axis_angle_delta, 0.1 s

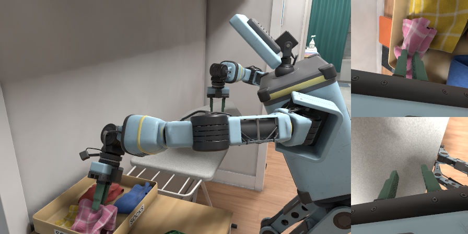R 401 -270 1012, 0 0 -100, -97 -26 0, 47. L 612 550 949, 6 54 -84, -8 -83 -55, 11. Base. Camera 179 1155 1466, 29 -90 -33, -95 -30 -1

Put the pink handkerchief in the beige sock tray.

right position: 0.0 0.0 0.0
left position: -0.2 -1.5 -1.6; rotation: 1.00 -0.03 -0.04 0.5; gripper: 0.6
base: 0.0 0.0 0.0
